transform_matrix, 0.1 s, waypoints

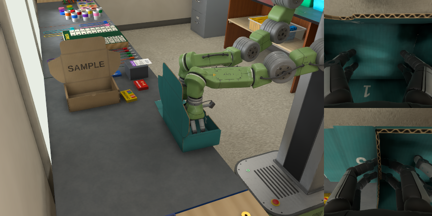R 617 -137 779, 16 0 -99, 0 100 0, 0, tips 19 -2 143, 18 11 142, -18 7 142, -18 -7 143. L 619 11 776, 1 -1 -100, 6 100 0, 101, tips 19 59 146, 18 -58 146, -18 -58 146, -18 59 146. Base. Camera 1080 884 1534, -29 -79 -55, -94 35 0
right matrix: -0.987 0.002 0.160 0.617 0.003 1.000 0.003 -0.137 -0.160 0.004 -0.987 0.779; gripper: 0.000; thumb: 0.019 -0.002 0.143; index: 0.018 0.011 0.142; middle: -0.018 0.007 0.142; ring: -0.018 -0.007 0.143
left matrix: -0.998 0.064 0.011 0.619 0.064 0.998 -0.005 0.011 -0.011 -0.005 -1.000 0.776; gripper: 0.101; thumb: 0.019 0.059 0.146; index: 0.018 -0.058 0.146; middle: -0.018 -0.058 0.146; ring: -0.018 0.059 0.146
base: 0.000 0.000 0.000

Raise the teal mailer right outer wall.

right matrix: -0.997 0.034 0.064 0.617 0.034 0.999 -0.004 -0.139 -0.064 -0.002 -0.998 0.775; thumb: 0.019 -0.004 0.143; index: 0.018 0.012 0.142; middle: -0.018 0.009 0.143; ring: -0.018 -0.010 0.143
left matrix: -0.998 0.058 0.004 0.615 0.058 0.998 0.000 0.013 -0.004 0.000 -1.000 0.760; gripper: 0.099; thumb: 0.018 0.057 0.147; index: 0.018 -0.058 0.147; middle: -0.018 -0.059 0.147; ring: -0.018 0.056 0.148
